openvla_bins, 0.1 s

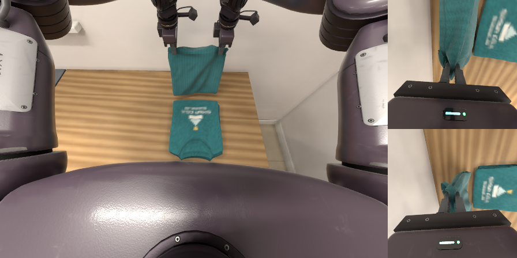R 119 -352 578, 0 20 98, -1 98 -20, 13. L -87 -354 578, 1 21 98, -1 98 -21, 11. Base. Camera 670, 0 -43 -90

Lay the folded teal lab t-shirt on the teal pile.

128 130 133 128 128 128 21 128 130 132 128 128 128 19 128 128 128
